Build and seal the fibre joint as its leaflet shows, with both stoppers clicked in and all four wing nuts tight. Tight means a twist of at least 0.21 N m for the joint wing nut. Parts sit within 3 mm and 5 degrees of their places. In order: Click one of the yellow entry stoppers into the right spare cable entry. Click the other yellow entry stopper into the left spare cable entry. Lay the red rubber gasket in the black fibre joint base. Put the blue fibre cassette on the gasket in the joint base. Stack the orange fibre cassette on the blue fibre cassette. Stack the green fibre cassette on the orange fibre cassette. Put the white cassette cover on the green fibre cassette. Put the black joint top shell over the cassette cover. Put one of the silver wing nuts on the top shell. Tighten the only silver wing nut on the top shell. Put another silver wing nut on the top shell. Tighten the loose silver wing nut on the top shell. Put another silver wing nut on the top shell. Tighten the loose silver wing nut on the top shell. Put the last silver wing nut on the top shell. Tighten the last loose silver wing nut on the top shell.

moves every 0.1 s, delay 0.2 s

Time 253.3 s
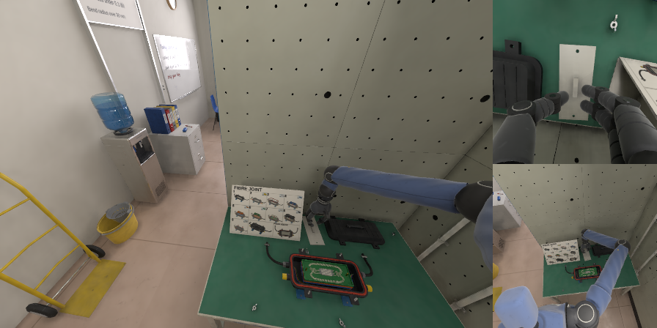C535 R605714405500600500400500502020t500478676i515521678m485521678e658582324

hold
hold
R498498499
hold
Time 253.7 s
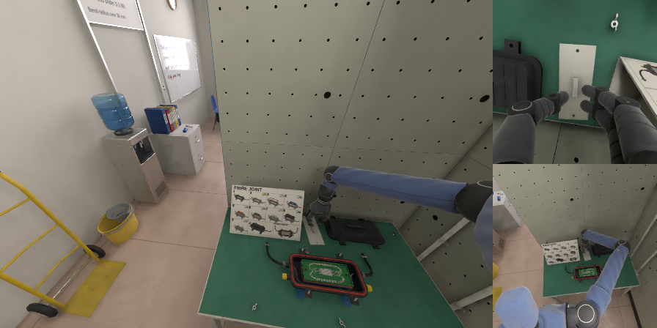C535 R604714405500600500400500502020t500478676i515521678m485521678e658582324

hold
hold
R499508495t500501500
R498518492t500506498i500495498m500494498
R498522496499501500500t500502500i500497500m500497500
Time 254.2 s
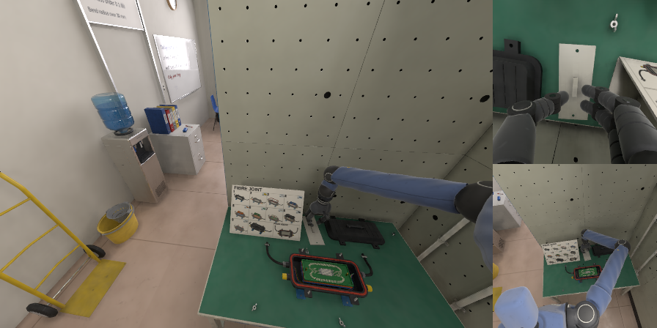C534 R604714405500600500400500502020t500478676i515521678m485521678e658583324

R498518503t500505499i500495499m500495499
R497514504t500514494i500488496m500488496
R498509502t500501500i500499500m500498500
R499504500t500506498i500495498m500494498
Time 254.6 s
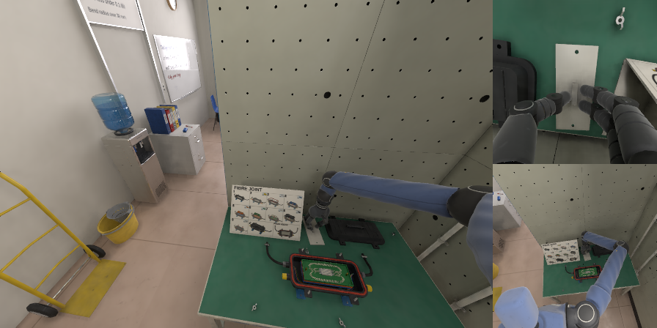C534 R604723405500600499400500503011t500483675i515516677m485516677e655588325

Rt500492504i500506503m500506503
hold
hold
hold
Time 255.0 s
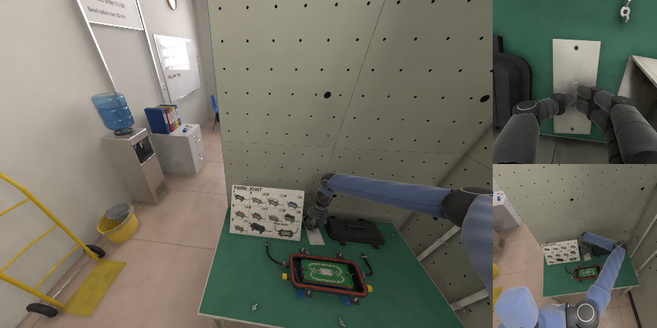C534 R604725405500600499400500503008t500484675i515515677m485515678e655589325

R499500499m500501500
R499501499
R499501499
R499501499
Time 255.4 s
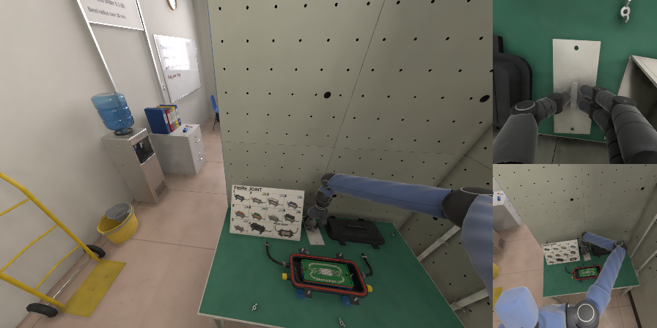C534 R604726405500600499400500503012t500482676i515517678m485517678e655590325

R499501499
R499501499
hold
R499498499
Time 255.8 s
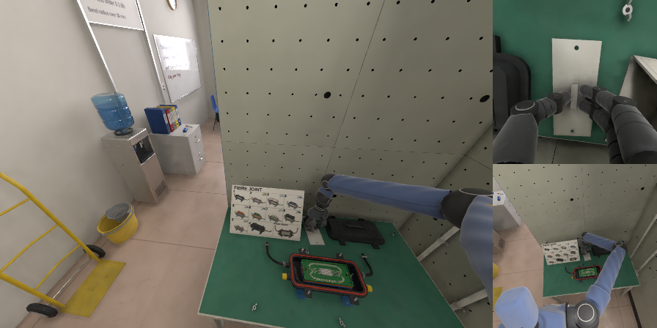C534 R604727405500600499400500503012t500482676i515517678m485516678e654590325

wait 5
Rt500502500i500498500m500498500
Rt500504500i500495500m500495500
R499498500t500504500
Rt500501500i500495500m500495500
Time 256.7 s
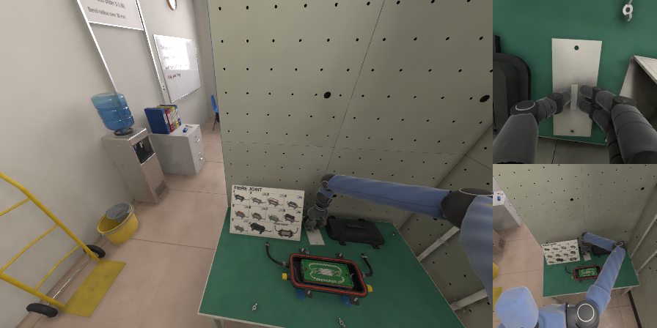C534 R604727405500600499400500503009t500483676i515515678m485515678e654590325

Rt500503499i500498499m500497499
Rt500505498i500497498m500496498
Rt500507497i500496498m500496498
R499498499
Rt500506498
R499497499
R499497499
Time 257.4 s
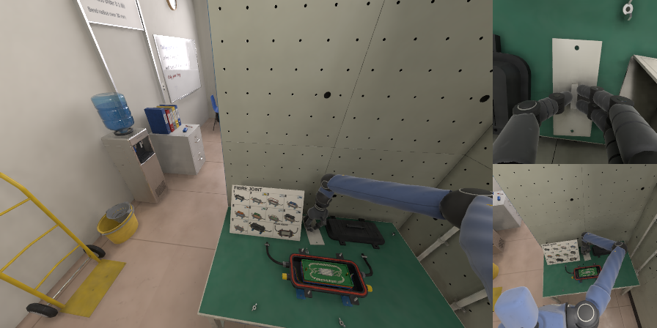C535 R604727405500600499400500503005t500485676i515512678m485513678e654590325

R499497499
Rm500497499
R499498499
hold
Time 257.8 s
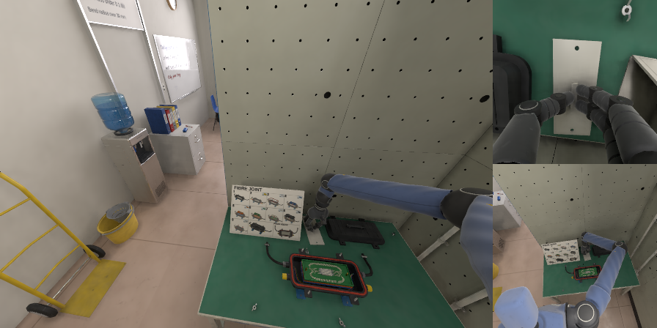C534 R604726405500600499400500503000t500489675i515510677m485510677e655590325

R499498499
Ri500499500
R499498499
Rt500501500i500499500m500498500
Rt500502499i500498499m500498499
Rt500503499i500498499m500497499
Rt500503499i500497499m500497499
Rt500503499m500497499
Rt500503499i500497499m500497499
Rt500504499i500497499m500496499
Rt500505498i500496499
Rm500495498
R499496497t500506497i500495498
R499492493t500507497m500494498
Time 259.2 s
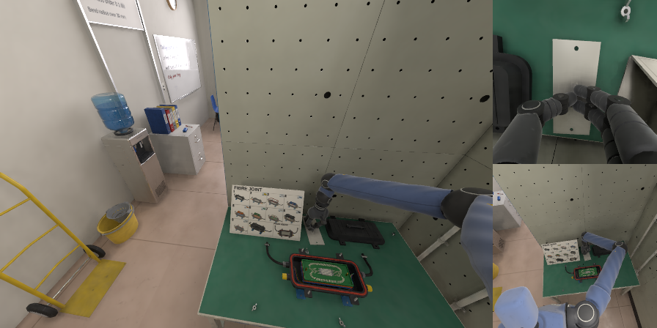C534 R604726405500600499400500503000t500492674i515507676m485507676e655590325

R500484490500499500500t500508496i500494497m500494497
R502474489500496500500i500493497m500493497
R505463488500492500500t500509496
R507455486500488500500t500510495i500492496m500492496
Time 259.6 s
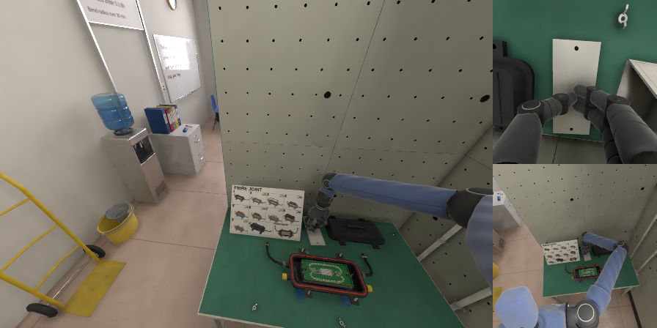C535 R604721402500600500400500502000t500492674i515507676m485507677e659586322

R507451482499484500500e517471488
R505452478499481500500t500511494i500491496m500491496e518470485
R501455473499479500500t500512494
R498459466499476500500t500513493i500490495m500490495
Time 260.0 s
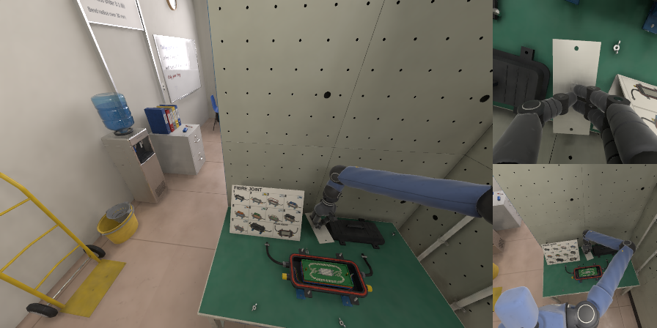C534 R607703396500600500402500482000t500492674i515506676m485506676e667574315

R495466461499474500500
R492473458499474500500t500514493i500489495m500489495
R489479455499473500500t500515492m500488494e512479484
R486486453498473500500i500488494
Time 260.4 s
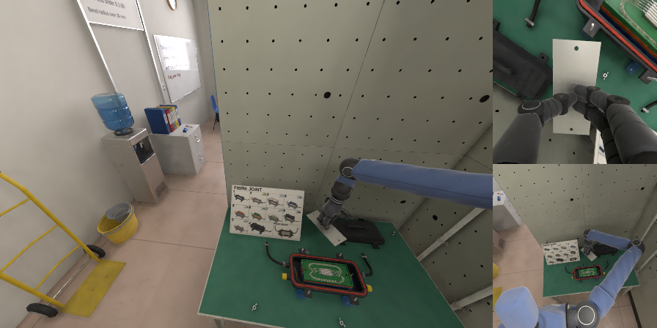C534 R607687381500600501414501449000t500492674i515506676m485506676e676566306

R484491453498473500500t500516491i500487494m500487494
R483497451499474500500e508492487
R481502451499474500500t500518490i500486493m500486493e507493489
R480506451499475500500e506502490
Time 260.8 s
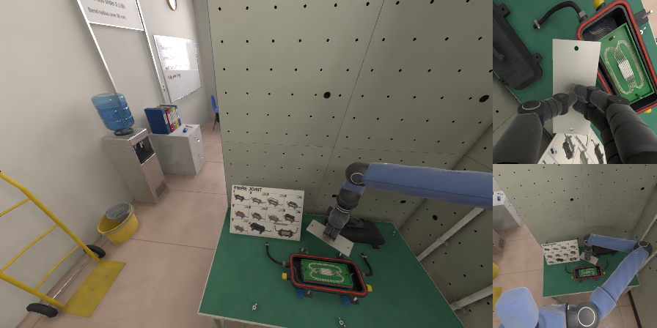C534 R602682362501600501440501420000t500492674i515506676m485506676e680560300

R481512454499477500500e504510492
R482515460499480500500t500520489i500485492m500485492e503512495
R485515469499485501500e500511497
R490514479499489501500t500521487i500484491m500484491e500510497
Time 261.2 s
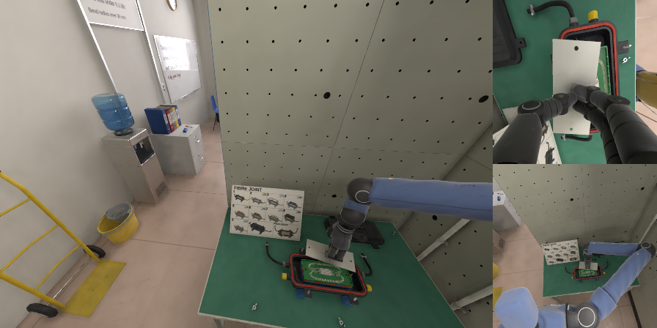C534 R594687342501600501472501404000t500492674i515506676m485506677e681562298

R494509489499493500500
Rt500522487i500483491m500483491
hold
hold
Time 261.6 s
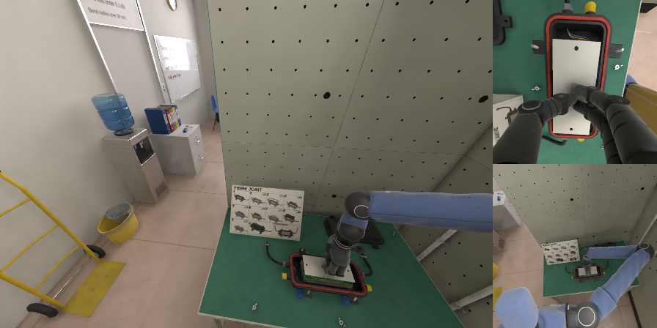C534 R590692335501600500486500401000t500493674i515506676m485506676e680565299

R499499499
hold
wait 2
R500501498501499501500
R500504496
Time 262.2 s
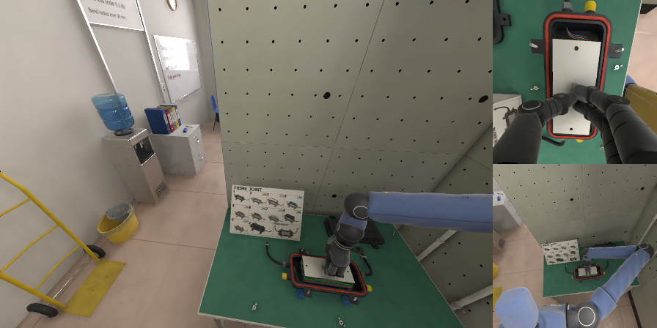C534 R590692335501600500486500401000t500493674i515506676m485506676e680565299

R500505496
R499504498
R499504500
R499505500
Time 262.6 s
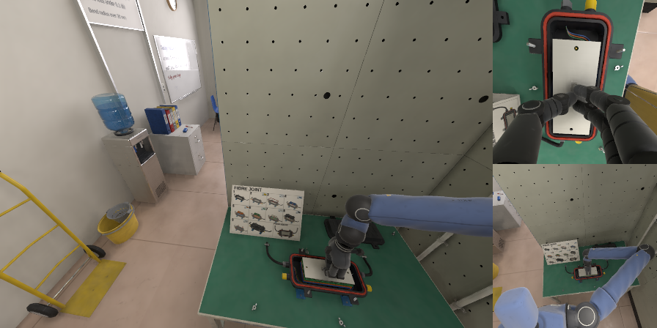C534 R591695334500600501487501401000t500493674i515506676m485506676e681567297

R499504499501500500500
R498503499
R498502499
R499501499
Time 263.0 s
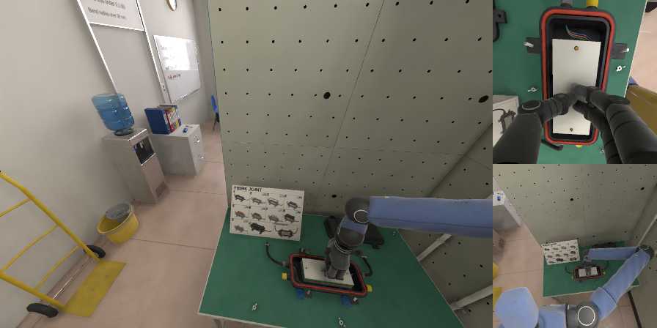C534 R591697334500600501487501401000t500493674i515506676m485506676e681568297

hold
hold
R499499499
hold
hold
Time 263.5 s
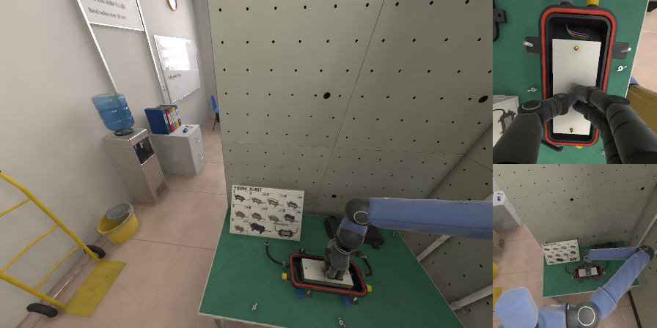C534 R591697334500600501487501401000t500493674i515506676m485506676e681568297

hold
R499498499
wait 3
R498499499t500521487
Rt500511493i500492495m500492495
Rt500494500i500507500m500507500
Rt500484502i500516502m500516502
Rt500481503i500518502m500518502
